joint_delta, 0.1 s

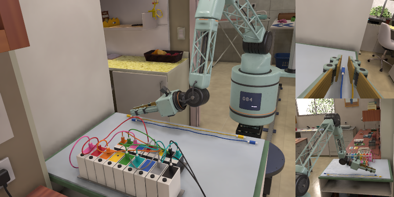R joints 12 55 111 -97 67 -15, 734 -464 69, 1 -94 -35, -100 -2 0, 20. Torso joints 49. Base. Camera 1692 170 597, -80 -47 -38, -48 87 -7

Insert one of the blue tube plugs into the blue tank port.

R502503500503498501500 B500500500
